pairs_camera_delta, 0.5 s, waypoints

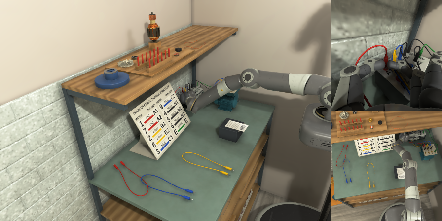R 126 -127 1841, -19 -35 92, 98 -18 13, 4, tips 0 -16 159, 30 121 160, 0 11 161, -30 126 155. Base. Camera 910, -6 -87 -49

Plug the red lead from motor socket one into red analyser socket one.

position x=+3 y=+2 z=+1 rotation rx=-0.2 ry=+1.9 rz=+4.3 grip=-4 thumb thumb_x=+0 thumb_y=+10 thumb_z=-6 index index_x=+0 index_y=+5 index_z=-5 middle middle_x=+0 middle_y=-15 middle_z=-9 ring ring_x=+0 ring_y=+0 ring_z=+0 | base forward=+0 left=+0 turn_left=+0.0
